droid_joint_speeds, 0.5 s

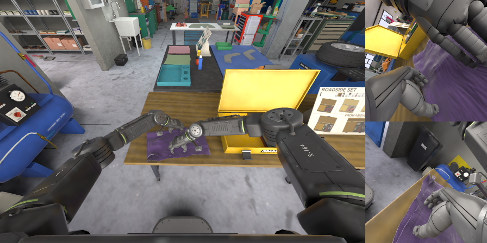R joints 79 20 -117 83 115 -28 -50, 466 22 814, 0 0 -100, -5 100 0, 50, tips 13 7 104, 18 70 105, 3 71 105, -11 71 102, -23 73 92. L joints 56 20 -70 61 81 -47 -57, 602 41 814, 21 3 -98, -16 99 0, 50, tips 13 -8 104, 17 -71 105, 3 -70 106, -11 -71 102, -24 -73 92. Torso joints 753. Base. Head 0 48. Camera 133 0 1422, 67 0 -74, 0 -100 0

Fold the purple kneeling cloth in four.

[0.00, 0.00, 0.00, 0.00, 0.00, 0.00, 0.00, 0.70, 0.000, 0.016, 0.000, 0.000, -0.019, 0.000, -0.001, -0.018, 0.000, 0.000, -0.017, -0.001, 0.000, -0.013, 0.000, 0.00, 0.00, 0.00, -0.01, 0.00, 0.00, 0.00, 0.58, 0.000, -0.016, 0.000, -0.002, 0.017, 0.000, -0.001, 0.019, -0.002, 0.001, 0.017, 0.001, 0.000, 0.024, 0.000, 0.000, 0.000, 0.000, 0.000, 0.00, 0.00]
